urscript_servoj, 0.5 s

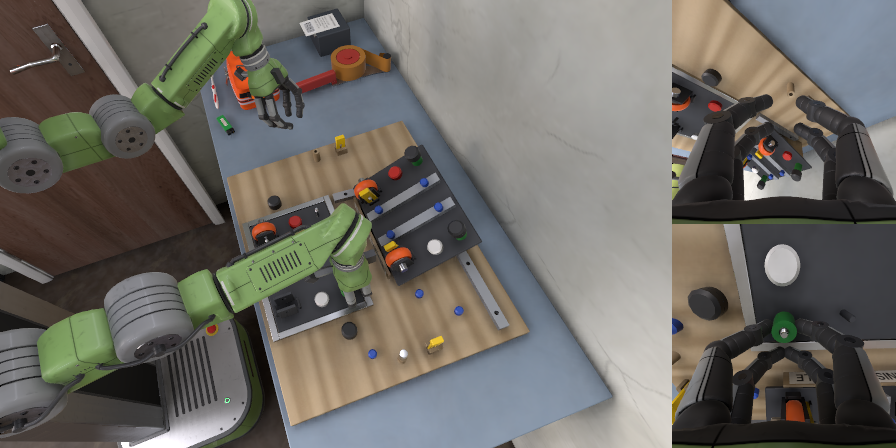R joints -8 24 50 14 32 -104 -48, 626 -119 48, 3 0 -100, 3 100 0, 21, tips 18 -18 146, 18 19 146, -18 6 146, -18 -5 146. L joints 18 22 40 53 69 -136 -102, 627 298 167, 20 -24 -95, 78 63 0, 25, tips 18 20 147, 18 -20 147, -18 -20 147, -18 20 147. Torso joints 712. Base. Camera 545 -406 856, 11 48 -87, 93 -35 -8
servoj([-0.1462, 0.4118, 0.8725, 0.2416, 0.5606, -1.8100, -0.8305]) # right
rq_move(212) # right
set_thumb([0.018, -0.018, 0.146]) # right
set_index([0.018, 0.019, 0.146]) # right
set_middle([-0.018, 0.006, 0.146]) # right
set_ring([-0.018, -0.005, 0.146]) # right
servoj([0.3142, 0.3812, 0.6969, 0.9210, 1.2028, -2.3771, -1.7759]) # left
rq_move(205) # left
set_thumb([0.018, 0.020, 0.147]) # left
set_index([0.018, -0.020, 0.147]) # left
set_middle([-0.018, -0.020, 0.147]) # left
set_ring([-0.018, 0.020, 0.147]) # left
set_torso([0.712])
set_base([0.000, 0.000, 0.0000])

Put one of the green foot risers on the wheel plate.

servoj([-0.1462, 0.4072, 0.8746, 0.2441, 0.5595, -1.8078, -0.8315]) # right
rq_move(179) # right
set_thumb([0.018, -0.028, 0.146]) # right
set_index([0.018, 0.030, 0.146]) # right
set_middle([-0.018, 0.021, 0.146]) # right
set_ring([-0.018, -0.020, 0.146]) # right
servoj([0.3141, 0.3806, 0.6976, 0.9214, 1.2031, -2.3779, -1.7754]) # left
rq_move(206) # left
set_thumb([0.018, 0.021, 0.147]) # left
set_index([0.018, -0.021, 0.147]) # left
set_base([0.000, 0.000, -0.0001])
